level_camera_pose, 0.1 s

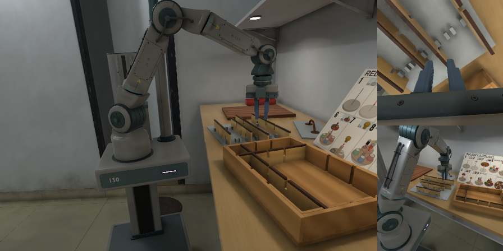R 267 204 796, 0 100 0, 89 0 -45, 21. Base. Camera 313, -2 27 96, 100 6 0
R567551449500600500589500455021 B500500500

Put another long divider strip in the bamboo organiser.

R570551458500600500595500470021
